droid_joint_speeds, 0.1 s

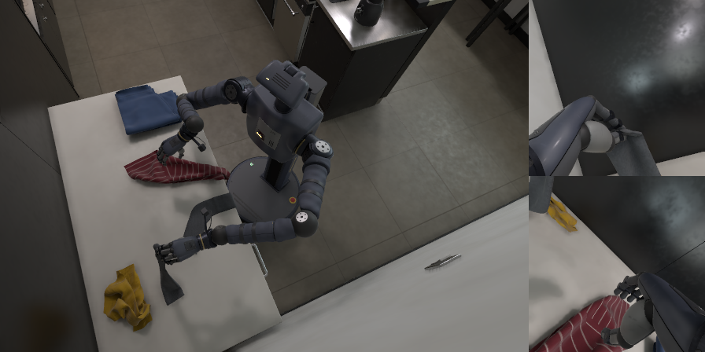R joints 27 46 -23 142 23 -109 54, 451 -258 963, 16 -7 -99, 96 -24 17, 61, tips 15 9 124, 21 85 126, 4 85 125, -13 86 122, -28 88 109. L joints 105 29 -124 85 150 32 -24, 749 52 1076, 65 -49 -58, -62 10 -78, 0, tips 17 -41 125, 22 -53 126, 8 -49 125, -13 -47 121, -27 -49 109. Torso joints 658. Base. Camera 751 382 2252, -38 -20 -90, -67 74 11

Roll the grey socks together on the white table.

[0.00, 0.00, 0.00, 0.00, 0.00, 0.00, 0.00, 0.37, 0.000, 0.000, 0.000, 0.000, 0.000, 0.000, 0.000, 0.000, 0.000, 0.000, 0.000, 0.000, 0.000, 0.000, 0.000, 0.17, -0.09, -0.15, 0.46, 0.53, 0.61, -0.41, 1.00, 0.000, 0.000, 0.000, 0.000, 0.000, 0.000, 0.000, 0.000, 0.000, 0.000, 0.000, 0.000, 0.000, 0.000, 0.000, 0.000, 0.000, 0.000, 0.00]
